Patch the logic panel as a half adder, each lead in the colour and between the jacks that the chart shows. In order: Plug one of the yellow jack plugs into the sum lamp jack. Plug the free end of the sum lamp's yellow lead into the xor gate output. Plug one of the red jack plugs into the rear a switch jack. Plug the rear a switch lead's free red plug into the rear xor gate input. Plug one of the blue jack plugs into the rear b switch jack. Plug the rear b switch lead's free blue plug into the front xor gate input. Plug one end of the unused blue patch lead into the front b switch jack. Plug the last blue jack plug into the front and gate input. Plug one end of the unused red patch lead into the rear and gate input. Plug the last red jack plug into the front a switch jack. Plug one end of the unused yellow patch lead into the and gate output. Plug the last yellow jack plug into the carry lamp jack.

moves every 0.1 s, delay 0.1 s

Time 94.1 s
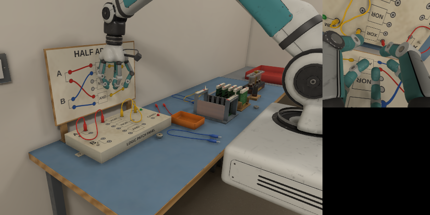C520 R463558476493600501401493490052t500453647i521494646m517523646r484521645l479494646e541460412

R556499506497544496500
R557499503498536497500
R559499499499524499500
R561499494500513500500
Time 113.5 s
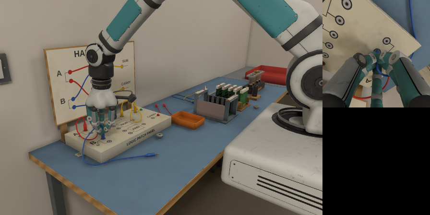C520 R455588438496600503417498444007t500493648i507500644m507512649r494512649l491501645e530462400

Rt500487500i509497501r493507501l491497501
Rt500487500i509497501l491497501
Rt500486499i509497500m506508500r494508500l491497500
Rt500485498i511495501m505507499r494508499l491495500
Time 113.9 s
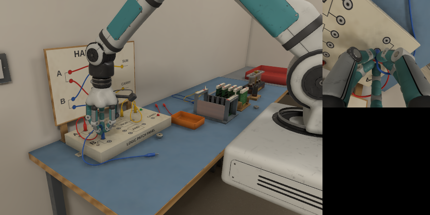C520 R455587438496600503417498444025t500481648i514498645m513518649r488518649l484498645e530462400

Rt500483499i507496502m504505498l495496501
Rt500479500i504497502m502502498r498503498l497496502
Rt500483501l500498502
Rt500489500i499499501
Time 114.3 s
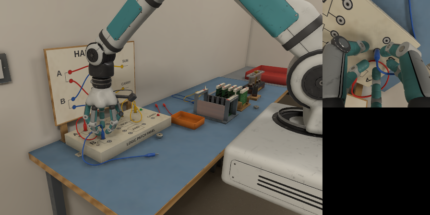C520 R455588438496600503417498444049t500460647i522494646m517523647r483523647l478494646e530462400

hold
hold
hold
R501496500
R501491500
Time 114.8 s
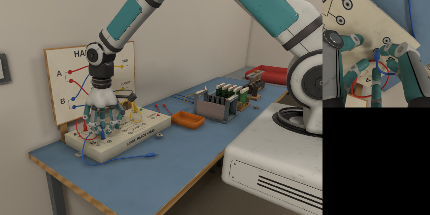C520 R455588438496600503417498444053t500453647i521493647m517523647r484523647l479493647e530462400

R502483500
R504477500
R510472498500503501500
R517471495499506502500
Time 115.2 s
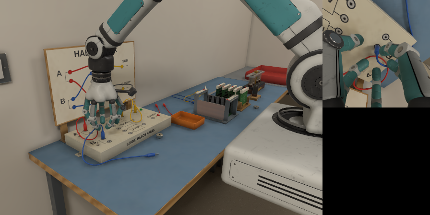C520 R456580438495600503417498444053t500453647i521493647m517523647r484523647l479493647e534457398

R528474491498510502500
R538481488498513503500
R549489485497516503500
R555496483496519504500
